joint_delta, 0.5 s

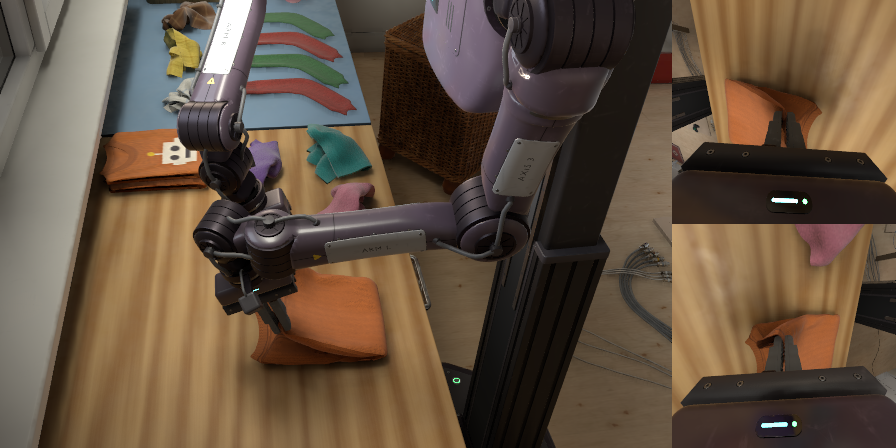R joints 70 10 -115 73 -65 8 66, 355 -43 855, -35 1 -94, -93 2 35, 3. L joints 0 -9 -6 83 -25 -106 -58, 366 101 850, -35 1 -94, 94 -2 -35, 7. Torso joints 890. Base. Camera 424 882 1717, -13 -75 -65, -99 15 3

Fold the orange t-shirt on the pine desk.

R510503515544496467536497 L472512483556545500462501 B500500500
